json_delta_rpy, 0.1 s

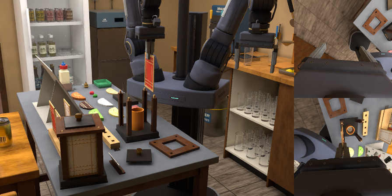R 322 5 337, 0 -1 -100, 77 -64 0, 2. L 321 422 338, 0 0 -100, 0 -100 0, 110. Base. Camera 1488 630 584, -84 -46 -31, -48 88 1

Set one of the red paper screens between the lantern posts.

{"right": {"position": {"x": 0.1, "y": 0.0, "z": -4.0}, "grip": 0.00}}
